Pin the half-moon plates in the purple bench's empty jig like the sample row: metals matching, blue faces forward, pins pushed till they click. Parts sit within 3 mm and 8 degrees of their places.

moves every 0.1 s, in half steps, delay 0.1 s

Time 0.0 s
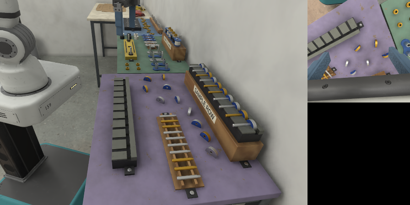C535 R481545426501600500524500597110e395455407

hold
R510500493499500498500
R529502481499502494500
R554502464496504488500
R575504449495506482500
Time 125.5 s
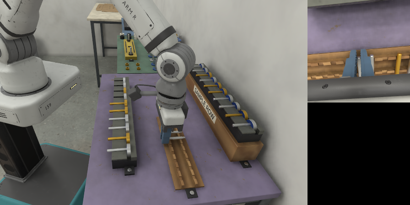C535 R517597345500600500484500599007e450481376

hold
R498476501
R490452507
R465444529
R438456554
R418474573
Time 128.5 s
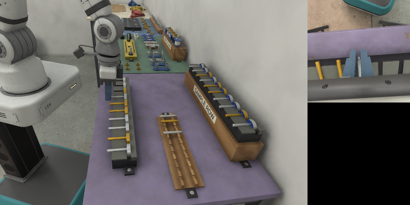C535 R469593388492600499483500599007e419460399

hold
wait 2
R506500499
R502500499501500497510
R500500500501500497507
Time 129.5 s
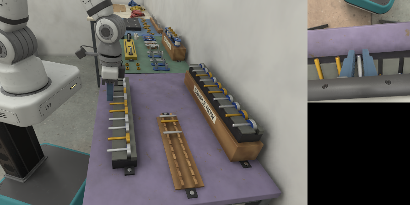C535 R470593388493600499483500599014e420460399

R512458492
R539460476499500498500
R571474458501500497500
R594490446501500497500
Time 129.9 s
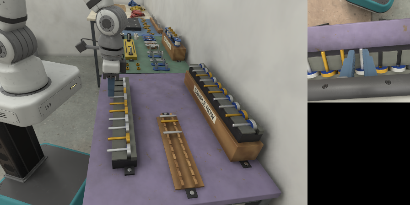C535 R474586386494600499483500599014e417459400

R598496441500500496500
R598500441499500494500
R600502441501500493500
R599504443
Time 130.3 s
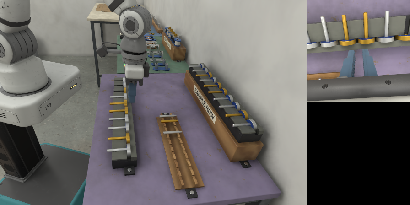C535 R493585375497600499483500599014e429464394

R592510447500500496500
R568522461
R539530476
R517520489
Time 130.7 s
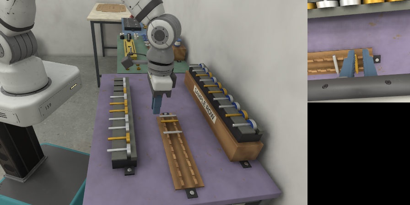C535 R511587365499600500483500599014e442472388

hold
R500500500
R498500501
hold
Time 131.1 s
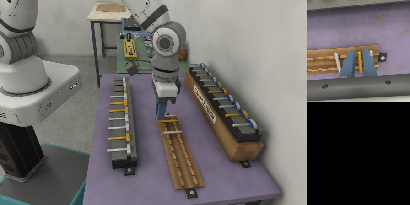C535 R513590363499600500483500599014e444474387

R500504500
R501516502
R501526502500502500500
R501530502
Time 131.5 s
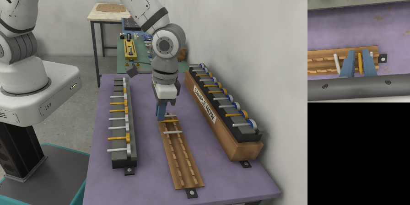C535 R513592363500600500483500599014e445474386

R500526500
R503516501
R503508501
hold
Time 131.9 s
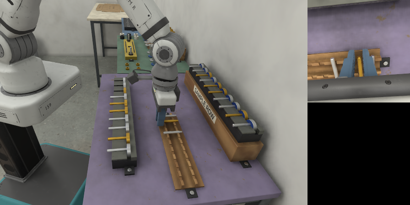C535 R514597363500600500484500599014e448476386

hold
R500498500500500500486
hold
hold
hold
